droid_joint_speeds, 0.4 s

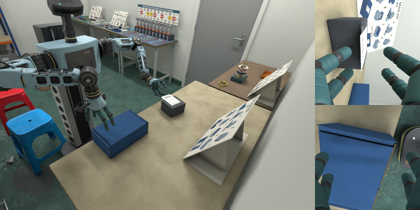R joints 114 52 -108 104 99 -83 -131, 492 -223 945, 11 0 -99, -99 -1 -11, 109, tips 19 -63 131, 19 63 131, -19 63 131, -19 -63 131. L joints 93 81 -132 116 -75 -34 -28, 542 283 891, 92 -37 -8, 8 -3 100, 44, tips 19 30 131, 19 -30 131, -19 -30 131, -19 30 131. Torso joints 618. Base. Camera 986 -586 1460, -39 72 -58, 85 52 7

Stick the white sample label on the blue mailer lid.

[0.00, 0.00, 0.00, 0.00, 0.00, 0.00, 0.00, 0.02, 0.000, 0.000, 0.000, 0.000, 0.000, 0.000, 0.000, 0.000, 0.000, 0.000, 0.000, 0.000, -0.28, -0.29, 0.28, -0.26, 0.12, -0.04, 0.00, 0.75, 0.000, -0.016, 0.000, 0.000, 0.015, 0.000, 0.000, 0.016, 0.000, 0.000, -0.015, 0.000, 0.001, 0.000, 0.000, 0.000]
